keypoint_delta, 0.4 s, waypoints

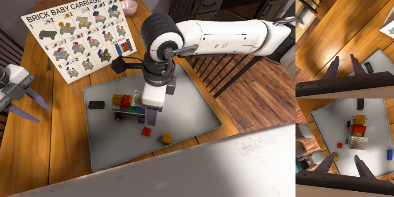R 20 395 211, -1 100 1, 19 0 98, 76. L -376 422 215, 0 100 0, 31 0 95, 44. Base. Head -14 57. Camera 1289, 0 84 55, 100 0 0

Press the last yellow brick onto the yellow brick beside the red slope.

R552584443504499529499501465 L500500500500500500500500500 B500500500
